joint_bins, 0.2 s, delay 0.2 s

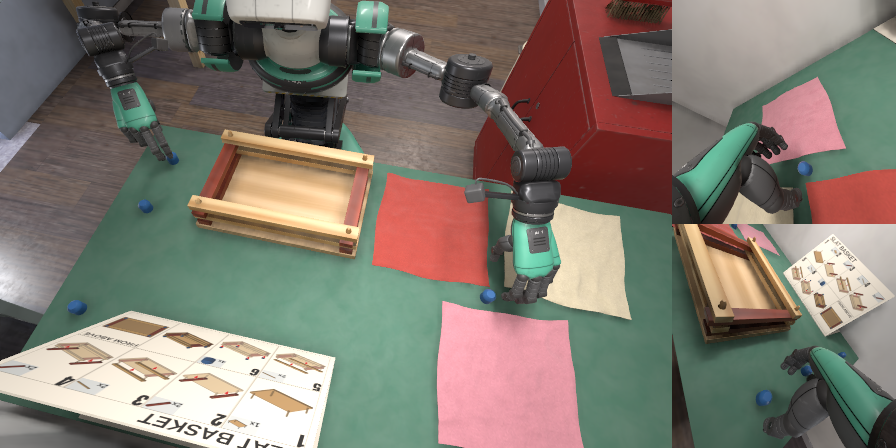R joints 136 88 -81 127 102 -77 13, 489 -264 875, -2 0 -100, 87 50 -2, 74, tips 15 3 125, 23 91 125, 6 91 125, -10 40 66, -22 39 60. L joints 135 48 -89 43 82 -72 10, 753 487 896, 0 0 -100, -97 -26 0, 60, tips 15 -9 124, 21 -84 126, 4 -84 125, -13 -85 122, -28 -87 109. Torso joints 41. Base. Camera 1012 198 1511, -48 -4 -88, -10 99 1

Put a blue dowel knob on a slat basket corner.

126 130 127 130 126 131 127 156 128 131 128 128 125 128 128 125 128 128 128 128 128 128 128 128 128 128 128 128 128 128 159 128 128 128 128 128 128 128 128 128 128 128 128 128 128 128 128 128 128 128
